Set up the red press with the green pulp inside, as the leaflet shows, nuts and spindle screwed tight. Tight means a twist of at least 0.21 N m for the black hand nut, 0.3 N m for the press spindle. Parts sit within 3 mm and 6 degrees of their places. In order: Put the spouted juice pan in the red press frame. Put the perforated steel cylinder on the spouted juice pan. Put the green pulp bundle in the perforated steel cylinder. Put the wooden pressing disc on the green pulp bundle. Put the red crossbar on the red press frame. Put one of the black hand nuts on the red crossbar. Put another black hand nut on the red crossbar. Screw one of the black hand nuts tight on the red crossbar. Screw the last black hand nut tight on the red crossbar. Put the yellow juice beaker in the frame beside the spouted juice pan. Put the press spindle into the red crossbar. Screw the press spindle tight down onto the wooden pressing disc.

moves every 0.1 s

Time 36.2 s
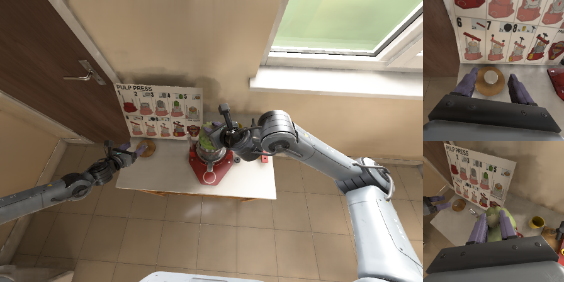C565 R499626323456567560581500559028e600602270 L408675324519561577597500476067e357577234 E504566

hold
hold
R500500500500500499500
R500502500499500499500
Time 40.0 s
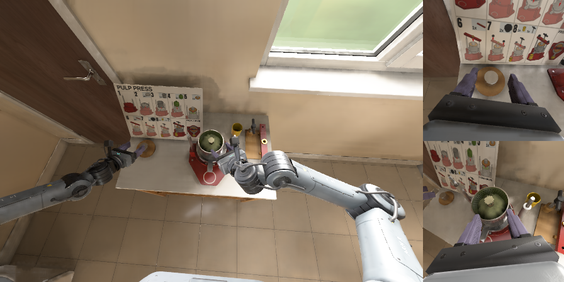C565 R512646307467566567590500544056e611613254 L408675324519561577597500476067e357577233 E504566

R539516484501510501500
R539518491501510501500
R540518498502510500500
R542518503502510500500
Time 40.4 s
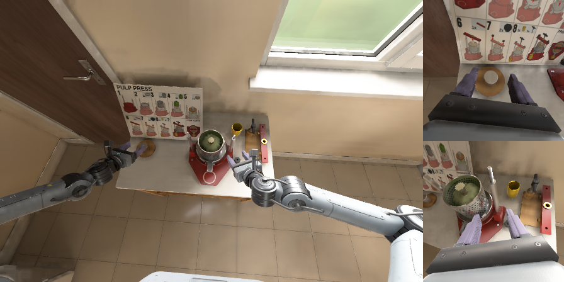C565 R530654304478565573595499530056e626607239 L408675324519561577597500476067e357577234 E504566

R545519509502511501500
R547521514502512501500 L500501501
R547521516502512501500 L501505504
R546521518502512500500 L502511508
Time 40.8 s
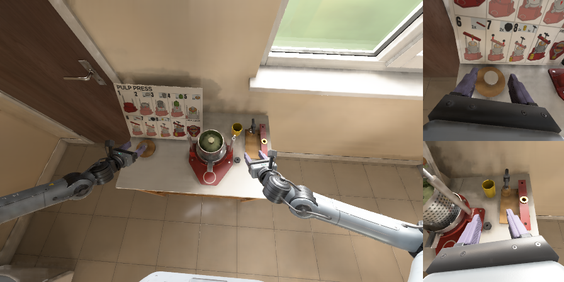C565 R550664310490563577599500512056e633602231 L408677325519561577597500476067e357578235 E504566

R546520521502512500500e504495494 L503520513
R543519522502511500500e503496497 L503526516e511518522
R537517520502509500500e501499499 L503527514
R529514515502508500500 L502526508
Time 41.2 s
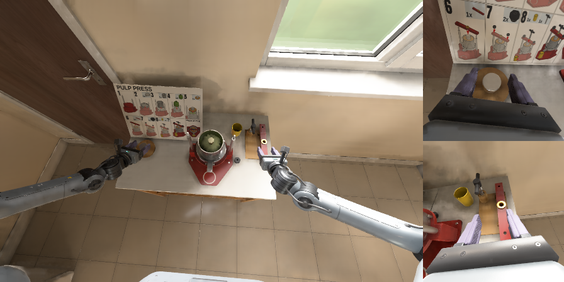C565 R568672319503561579600500497056e634601229 L409688331519561577597500476067e361585244 E504566

R519509510501506500500 L501519504
R511505506500503500500 L500512502
R505502503
L500501500
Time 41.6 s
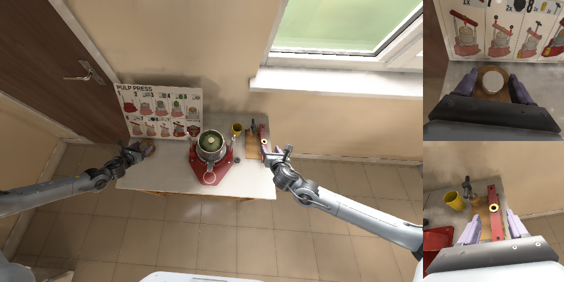C565 R573674321506560580600500493056e634601229 L410693332519561577597500476067e364589247 E504566

hold
L500500500500500500460
L500500500500500500460
L500500500500500500460
L500500500500500500460
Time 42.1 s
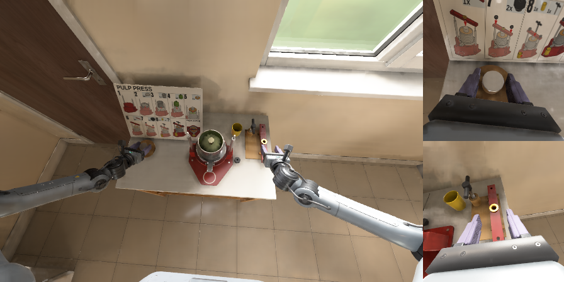C565 R572674321506560580600500493056e634601229 L410693332519561577597500476049e364589247 E504566

L500500500500500500460
L500500500500500500490
L500500500500500500490
L500500500500500500490
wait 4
L500494500
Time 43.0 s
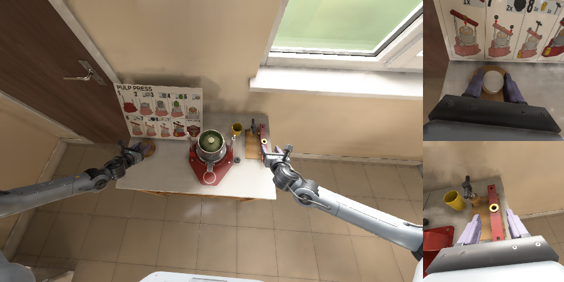C565 R572674321506560580600500493056e634601229 L410692332519561577597500476043e364589247 E504566

L502487500
L510479503500502500500
L520474506500504500500
L530469509500504500500
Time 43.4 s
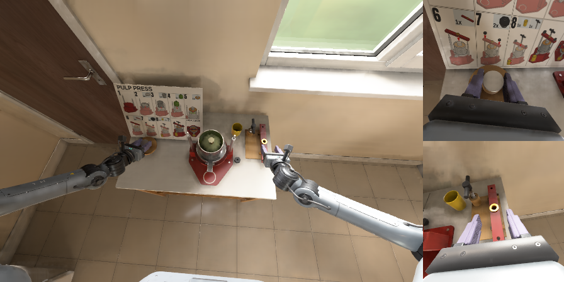C565 R572674321506560580600500493056e634601229 L414684333521561576596500473043e362585245 E504566

L536466510500504500500
L539465511500504500500
L540466512500504500500e505491514
L540466513500503500500
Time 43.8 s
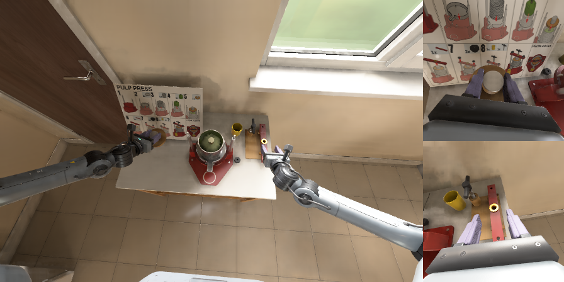C565 R572674321506560580600500493056e634601229 L433667339526561574594500467043e363581249 E504566

L540466512500503500500
L540467511500503500500
L541468511500502499500
L542468510500502499500
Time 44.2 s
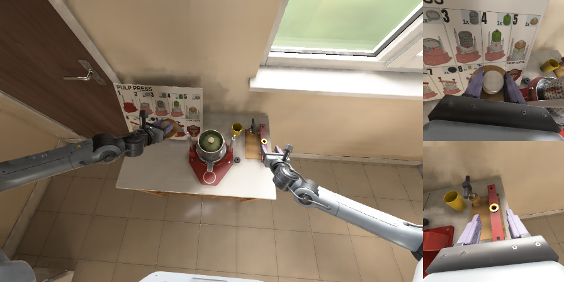C565 R572674321506560580600500493056e634601229 L452653344529561573593500463043e367578258 E504566

L543468509500502500500e519490528
L543470507e521489530
L544471505500501500500e525490530
L546474501500502500500
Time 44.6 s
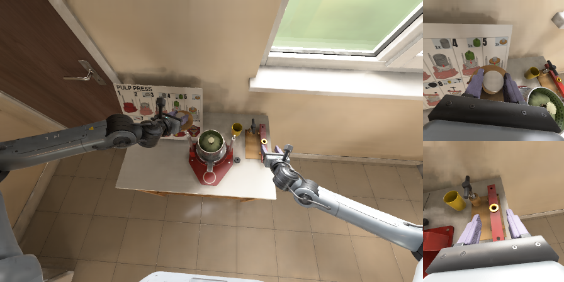C565 R572674321506560580600500493056e634601229 L471639346531561573592500461043e377574270 E504566

L548477497
L548484489500501500500
L546491481
L540503471e534503521
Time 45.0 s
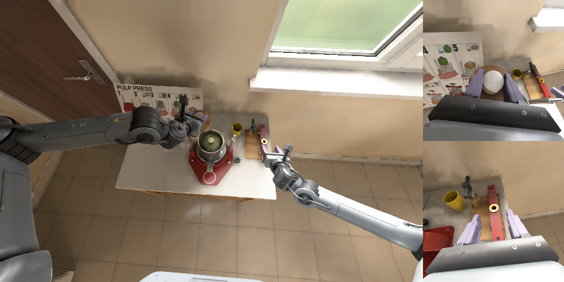C565 R572674321506560580600500493056e634601229 L492634340532561572592500460043e392573283 E504566

L533512464
L524516465
L515517470
L508513479
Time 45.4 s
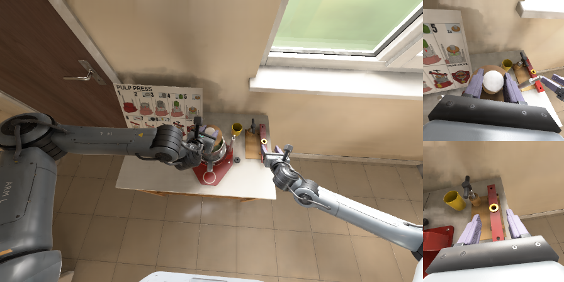C565 R572674321506560579600500493056e634601229 L501641325532561572592500460043e403578288 E504566

L504508487
L502504494
hold
hold
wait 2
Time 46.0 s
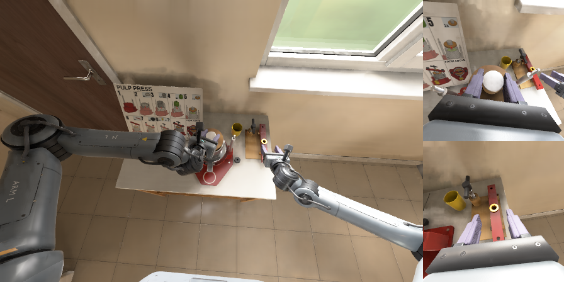C565 R572674321506560580600500493056e634601229 L502642323532561572592500460043e404580288 E504566

L499501500
L499503500
L500505500
L500507500
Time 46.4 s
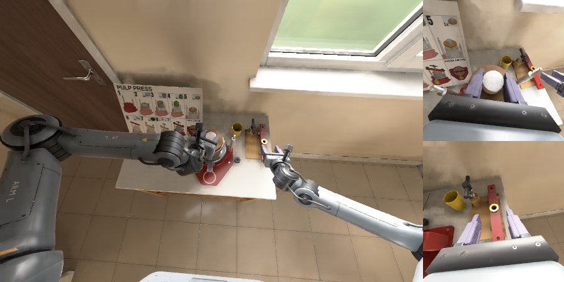C565 R572674321506560580600500493056e634601229 L502644323532561572592500460043e404580288 E504566

L500509500
L500511500
L500510500
L500508500
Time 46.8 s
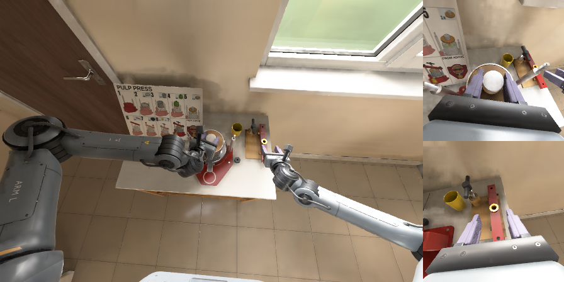C565 R572674321506560580600500493056e634601229 L502648323532561572592500460043e404581288 E504566

hold
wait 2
L500501500500500500519
hold
hold
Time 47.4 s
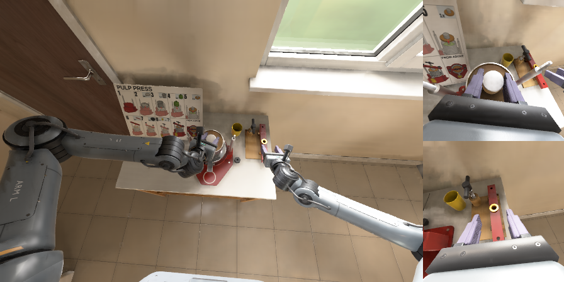C565 R572674321506560580600500493056e634601229 L502649323532561572592500460043e404581288 E504566

hold
hold
hold
L500496500
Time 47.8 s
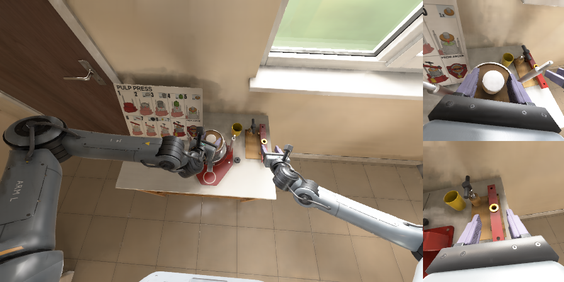C565 R572674321506560580600500493056e634601229 L502649323532561572592500460062e404581288 E504566

L500489500
L498478501500500500508
L495466502e498491501
L486462503
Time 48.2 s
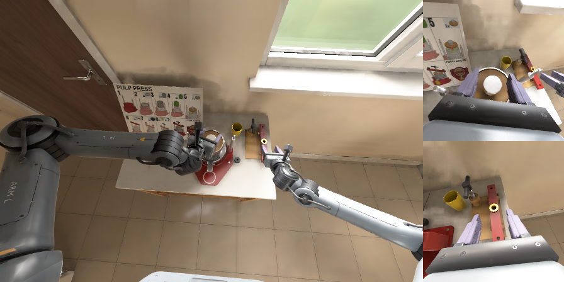C565 R572674321506560579600500493056e634601229 L501640323532561572591500459062e403579288 E504566

L473465505
L462473506
L455482505
L452490503
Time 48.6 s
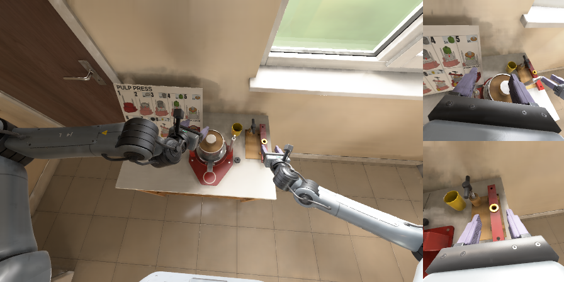C565 R572673321506560580600500493056e634601229 L485627326532561572592500460070e387572279 E504566

L451497501
L451502499
L451505497e460499445
L452508495e464498444
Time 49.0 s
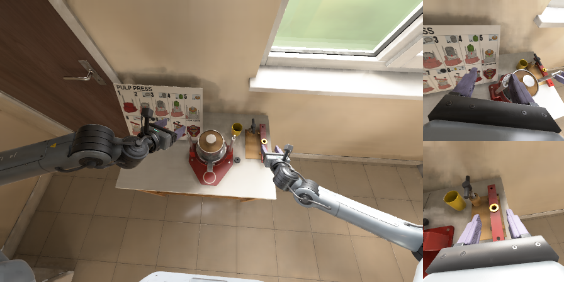C565 R572674321506560580600500493056e634601229 L463628325532561572592500460070e366572257 E504566

L452511493e471498443
R501503501 L452513491
R501506505 L454514490
R500514510 L455516489
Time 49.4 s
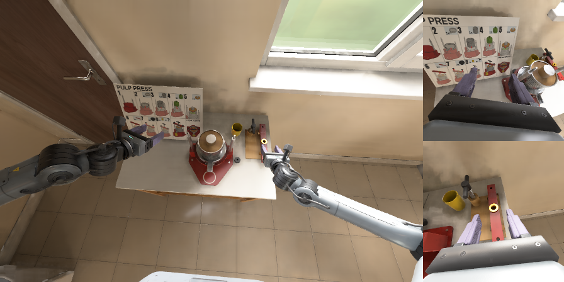C565 R573675322506560579600500493056e634602230 L442633321532561572592500460070e356571232 E504566

R500522516 L456517487
R500527516 L459517487
R500527512 L466515488
R501523508 L476511490
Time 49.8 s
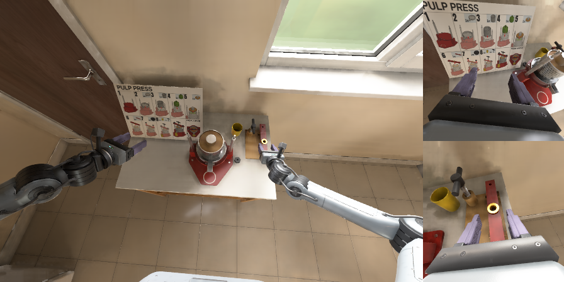C565 R573686328506560580600500493056e629608234 L425640316532561572592500460070e353568215 E504566

R501517504 L484507494
R501510502 L491504497
L497502499
hold
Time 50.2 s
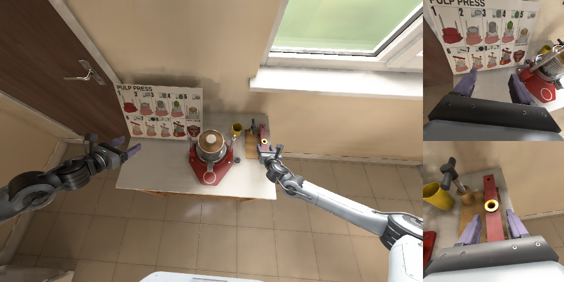C565 R573691330506560580600500493056e627610235 L420642314532561572592500460070e353566211 E504566

R500500500
R500500500500500500460
R500500500500500500460
R500500500500500500460
hold
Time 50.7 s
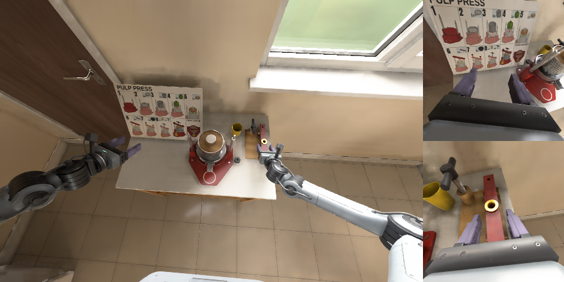C565 R573691330506560580600500493054e627610235 L420642314532561572592500460070e353566211 E504566

hold
R500500500500500500460
R500500500500500500468
hold
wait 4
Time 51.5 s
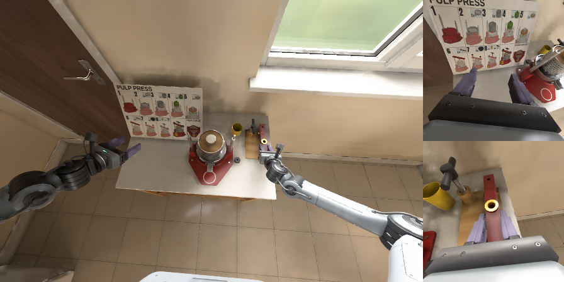C565 R573691330506560580600500493031e627611235 L420642314532561572592500460070e353566211 E504566

R500491500
R500480500
R498464501501498500500
R495452501501496500500
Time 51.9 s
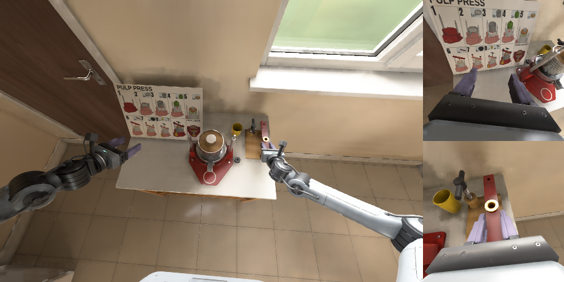C565 R572680329504561579600500495031e630606234 L420642314532561572592500460070e353566211 E504566

R491446501501493500500
R486446501501489500500
R481449500501485500500
R478453500501482501500e509474499
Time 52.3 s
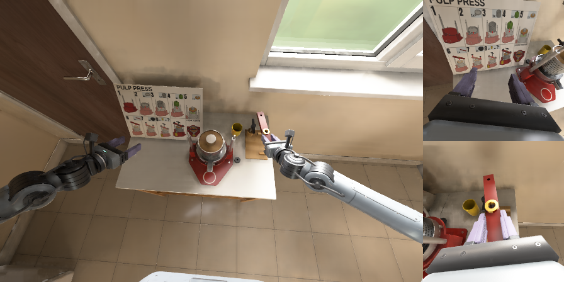C565 R565658329489560579599500514031e636596231 L420642314532561572592500460070e353566211 E504566

R476459500500482501500
R476464499500482500500
R475468498501481500500 L500500500
R475472498501481500500
